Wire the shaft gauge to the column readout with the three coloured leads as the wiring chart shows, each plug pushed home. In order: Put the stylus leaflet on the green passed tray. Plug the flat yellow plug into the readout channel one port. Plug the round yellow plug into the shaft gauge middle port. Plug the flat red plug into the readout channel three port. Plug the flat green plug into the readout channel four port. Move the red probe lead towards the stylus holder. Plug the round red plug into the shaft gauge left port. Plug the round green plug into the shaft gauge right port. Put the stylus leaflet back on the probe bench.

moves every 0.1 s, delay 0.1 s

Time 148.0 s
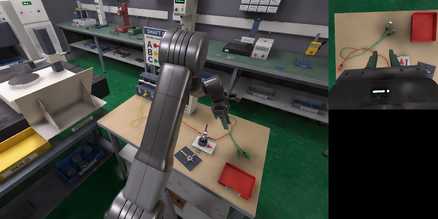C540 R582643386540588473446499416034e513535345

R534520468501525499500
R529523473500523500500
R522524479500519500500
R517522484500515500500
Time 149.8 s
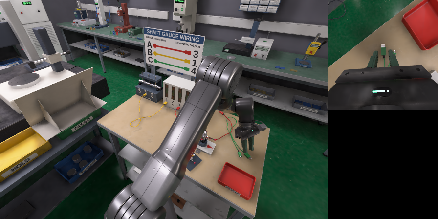C540 R604664365519588457409499459030e536553349

R500511497
R500509498
R500506499
R499504499
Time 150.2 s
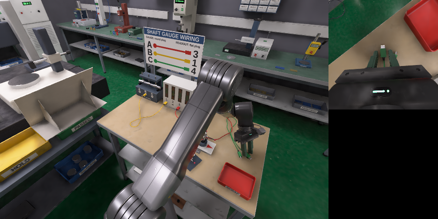C540 R604669364519588456409499459030e538555350

R499502499
hold
hold
R499499499500501500470
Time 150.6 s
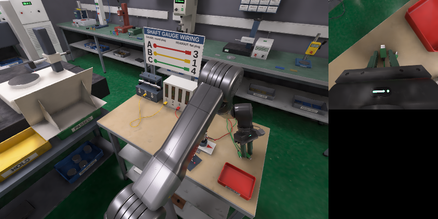C540 R604670364519588457409499459030e539556351

hold
hold
hold
hold
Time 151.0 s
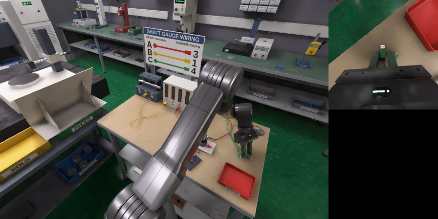C540 R604670364518588456408499460017e539556351

hold
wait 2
R502491502
R505483507501499499500
R508476514501498499500
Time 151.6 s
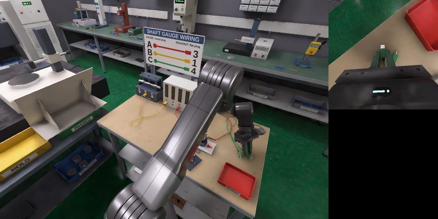C540 R605668365519588457409500460017e539556350

R510473520500495500500
R513474530500487500500
R515479538500480500500
R513486538500476500500
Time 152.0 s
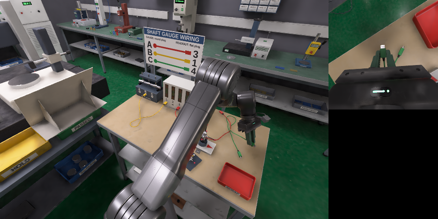C540 R610658376525588460415500447017e536554351

R511492535500474500500
R509494534500473499500
R507495534500473500500
R502495534501474500500
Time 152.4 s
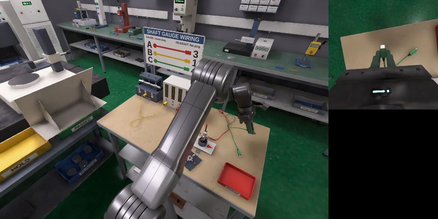C540 R615654392538588472441499419017e534556355

R497495534501474500500
R490496533501474500500
R484497531500474500500
R479497527500474500500
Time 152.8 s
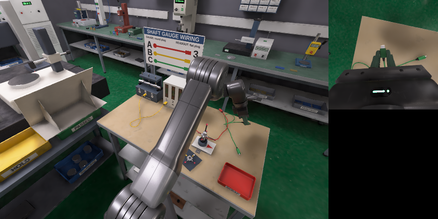C540 R613653407546588489477499403017e531556357

R475498524501474500500
R472498521501474500500
R470499518500474500500
R469499516500474500500
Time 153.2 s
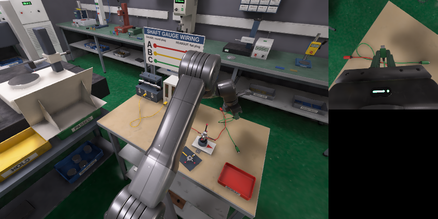C540 R602652417547588507516499401017e524551356

R468500513501474501500
R466499511501474501500
R465499509500474500500
R463499508500474500500
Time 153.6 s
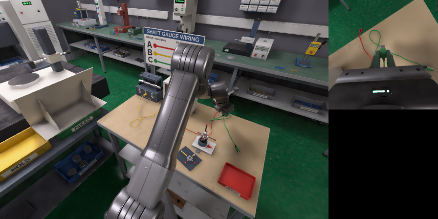C540 R588653423540588525553500415017e518545354

R461500506500474501500
R455500503500477501500
R449500501500482500500
R446500498500489500500
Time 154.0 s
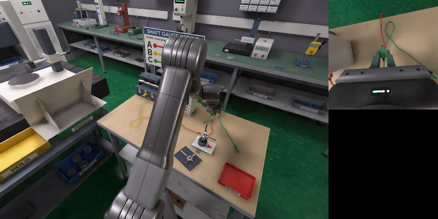C540 R570653426529588537579500439017e512540351

R447501497
R448501496
R448502497
R450504503
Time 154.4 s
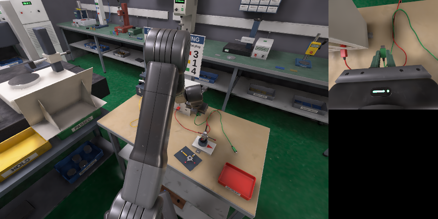C540 R548654425527588539583500444017e501535349

R455509510
R468513517
R480514520
R489511517
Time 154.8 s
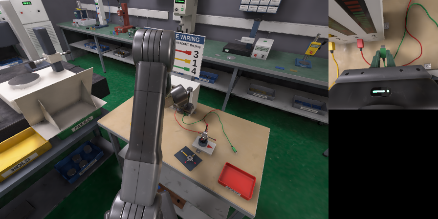C540 R531658431527588539583500444017e493536353

R494507510
R497502504
hold
hold
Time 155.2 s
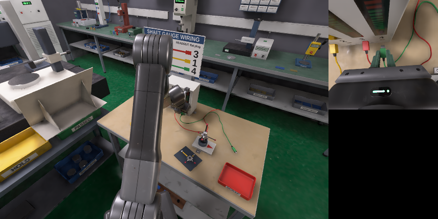C540 R529661435526588539583500444017e492540357

hold
R500499500
R502499502
R503498503
R503498503
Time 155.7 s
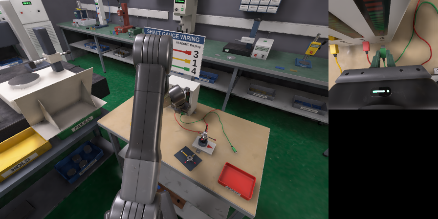C540 R529661436526588539583500444017e492540358

R502499503
R502499503
R502499504
R503499504
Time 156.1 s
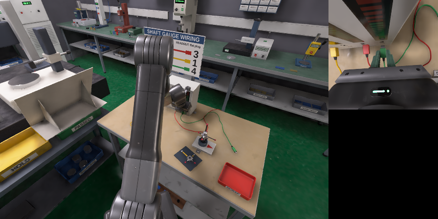C540 R531661438526588539583500444017e492541358

R503499503
R503499503
R503499504
R503499505
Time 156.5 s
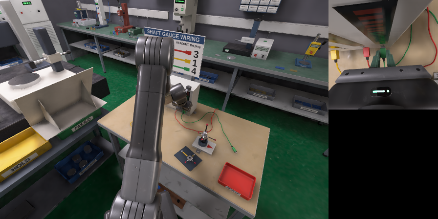C540 R532661439526588539583500444017e493541359

R504499506
R505499507
R505499506
R503499505
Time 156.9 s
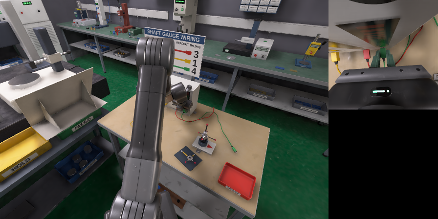C540 R533661441526589538583500444017e493542360

hold
hold
R501499501
R499499498
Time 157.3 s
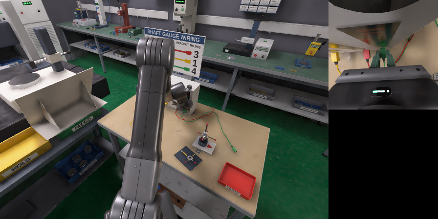C540 R533661441526589538583500444017e494542361

hold
R499499498
hold
hold
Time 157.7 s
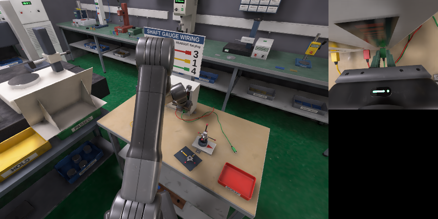C540 R532661440526588539583500444017e493542360

hold
hold
R499499497
hold
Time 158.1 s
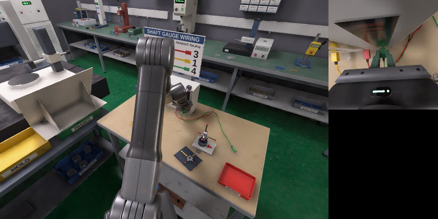C540 R532661440526588539583500444017e493542360

hold
R499499498499500500517
hold
hold
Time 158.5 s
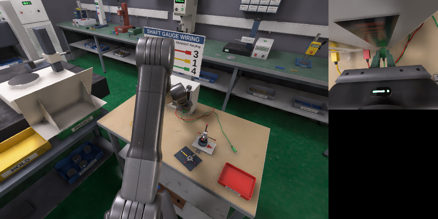C540 R533661440526588539583500445017e493542359

hold
hold
hold
hold
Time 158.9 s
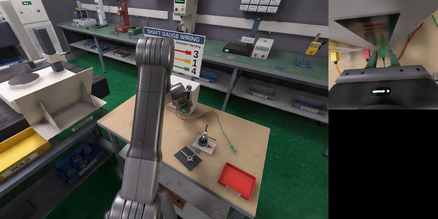C540 R532661440526588538583499444034e493542360

hold
hold
R500499500
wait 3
R499492497501500500496
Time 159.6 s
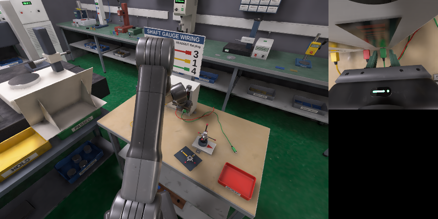C540 R533661441526589538583499444034e493542360

R497485494
R495476491500501500500
R494470489499501500500
R493461487
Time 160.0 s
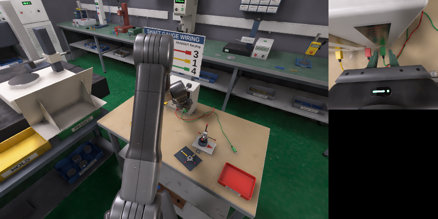C540 R532655439526588539583500444030e492538356

R493455486499501500500
R494449489498501501500
R498446496
R507448508499499501500
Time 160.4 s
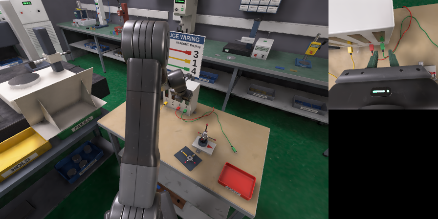C540 R529636434526589537582499443030e489529343

R517454518
R529467524500497500500
R539479525501496500500
R547490521502495500500
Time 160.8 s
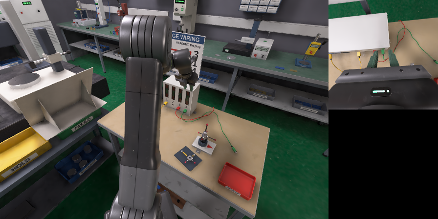C540 R536617441525589537584500445030e491527341

R551499517503493499500
R550511514504492497500
R545521513504491497500
R535533510503492498500
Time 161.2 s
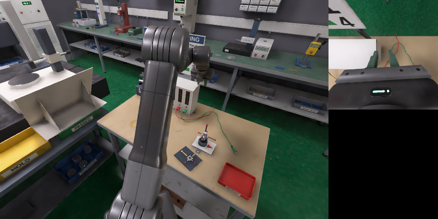C540 R557617449522588543589500454030e502534348

R527543506502493499500
R522549502501495500500
R521549499501496500500
R520546497
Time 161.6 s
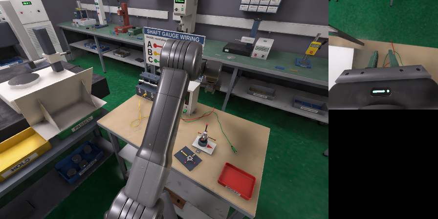C540 R571635453518586547593500463030e512544356

R520541496501498499500
R518534497
R516527498500499500500
R511519499500499500500
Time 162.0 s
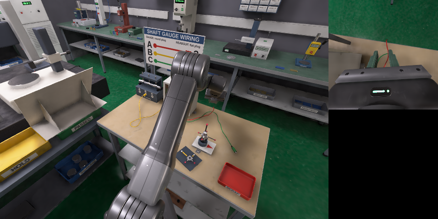C540 R579653452517586548594500467030e519554362

R508512499
R504505498
hold
hold
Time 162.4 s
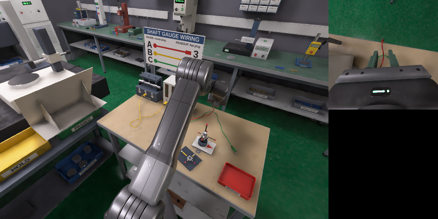C540 R583660452516586548595500468030e523558364

R499499499500499500500
hold
hold
R499502500
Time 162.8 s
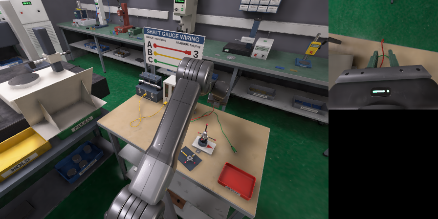C540 R583660452516586548595500468030e523559364

R499506501
R500510502
R500511502
R500511501
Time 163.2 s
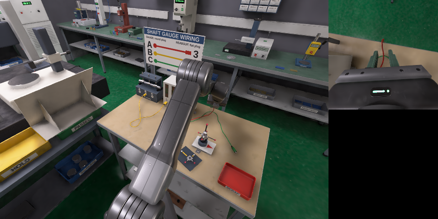C540 R583663453516586548595500468030e523561365

R499509499500500500490
R499506498
R500504499
R500502499
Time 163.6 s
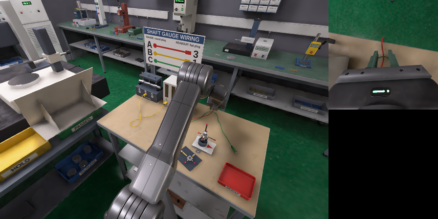C540 R583667453516586548595500468020e524563366

hold
R499499498501500500480
hold
hold
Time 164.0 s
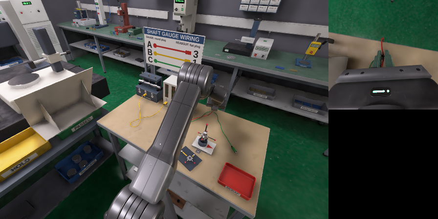C540 R583668453516586549595500468003e524564367

hold
hold
hold
R499493497
R498488495
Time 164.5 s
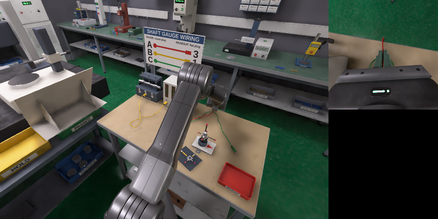C540 R583668453516586549595500468003e524563367

R497484493
R497482492
R496478490
R495475488
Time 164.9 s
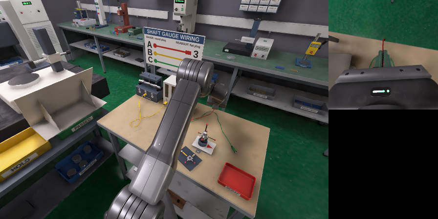C540 R583662451516586549595500468003e523559364

R494474485499502500500
R493473484499503500500
R492474484500504500500
R491475482500506500500
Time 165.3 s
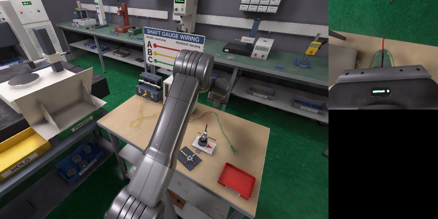C540 R580652445517586548594500466003e520550358

R491476481500507500500
R490476481500508500500
R490477481499508500500
R490476481499508500500
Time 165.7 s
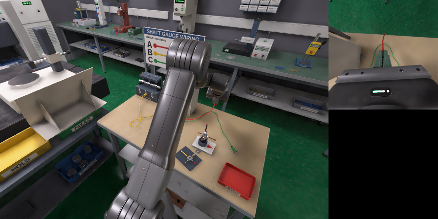C540 R577642438522586546590500457003e514540351

R489477480500508500500
R488479479500507500500
R486482478500507500500
R485485477499508500500
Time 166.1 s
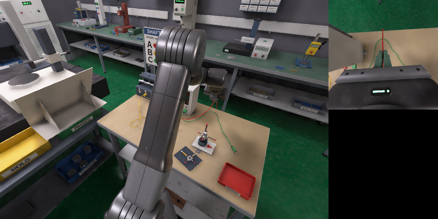C540 R572632430527586543585500447003e508532343

R485489478499506500500
R486492481500504500500
R487495484500503500500
R489497487500502500500
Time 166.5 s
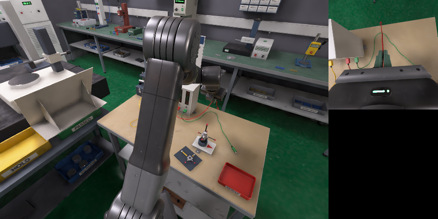C540 R566627421530587540579500439003e503526335

R492498490
R494499493
R496499496
hold
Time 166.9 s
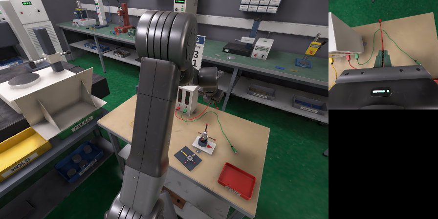C540 R563627417531587539578500438003e500524332

R499499499
hold
R498499498
R495499496500501500500
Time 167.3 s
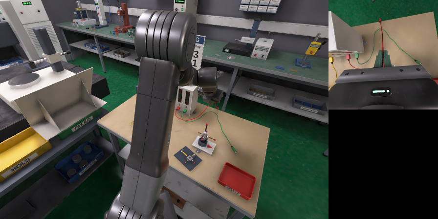C540 R562627416531587539578500438003e500524331

R491500493
R488501489500501500500
R485501487500502500500
R481503485500504500500
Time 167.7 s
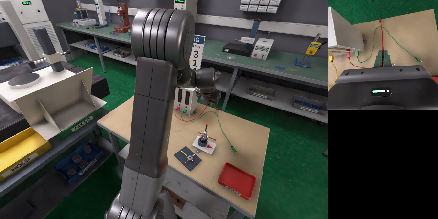C540 R559627414531587538578500437003e498522329

R478505483500506500500
R476509482501508500500
R476513483501509500500
R476518485500509500500
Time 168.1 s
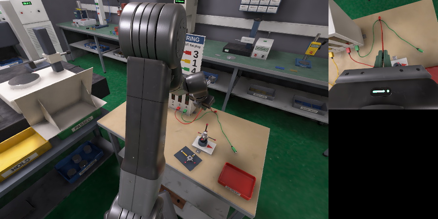C540 R550630407535587536572500430003e494520326

R478522487500509500500
R480525489500509500500
R481526491500509500500
R481526492501510500500
